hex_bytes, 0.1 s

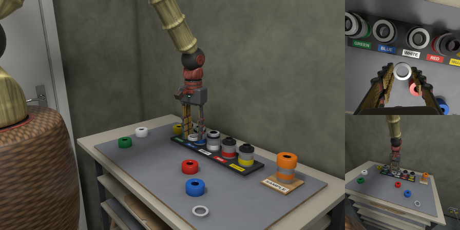R 67 400 987, 0 100 0, 77 0 -64, 43. Base. Camera 1360, -1 31 95, 100 3 0

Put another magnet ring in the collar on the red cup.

8738ED792800800800BBA800800800
